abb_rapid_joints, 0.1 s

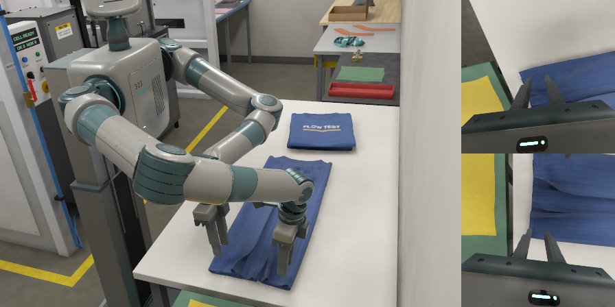R joints 93 38 -118 93 -84 67 -122, 605 -250 880, -11 0 -99, 8 100 0, 34. L joints 72 -13 -97 93 -113 91 103, 413 -220 878, 9 1 -100, 8 100 2, 36. Torso joints 771. Base. Camera 795 -1055 1687, -32 81 -49, 94 33 -7
T_ROB_R: MoveAbsJ [92.7,37.6,-117.8,93.3,-84.0,67.1,-122.3], vmax, fine, tool0;
T_ROB_R: g_MoveTo 34.4;
T_ROB_L: MoveAbsJ [71.9,-13.3,-96.7,93.3,-112.7,90.6,103.0], vmax, fine, tool0;
T_ROB_L: g_MoveTo 36.3;
Set_torso [771.3];
Set_base [0.0,0.0,0.0];

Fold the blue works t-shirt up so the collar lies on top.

T_ROB_R: MoveAbsJ [91.7,37.2,-117.7,93.0,-84.9,66.5,-126.3], vmax, fine, tool0;
T_ROB_L: MoveAbsJ [70.4,-16.1,-97.1,89.1,-114.5,90.0,106.6], vmax, fine, tool0;
